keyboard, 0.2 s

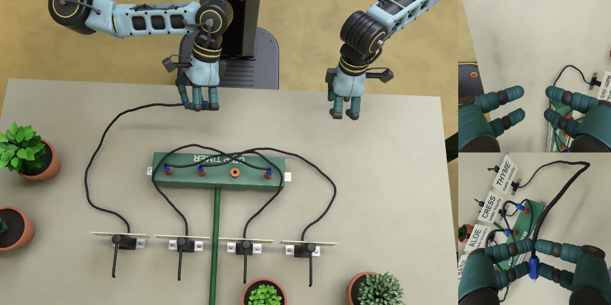R -79 918 371, -24 76 -60, -43 47 77, 0, tips 19 -8 108, 19 8 106, -19 11 105, -19 -13 108. L 261 942 382, -1 94 -34, -4 -34 -94, 26, tips 19 21 109, 19 -21 109, -19 -21 109, -19 21 109. Camera 1058, 0 96 28, 100 0 0

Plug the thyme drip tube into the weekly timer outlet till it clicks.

R> d14 r17 s19 k5 q6 j7
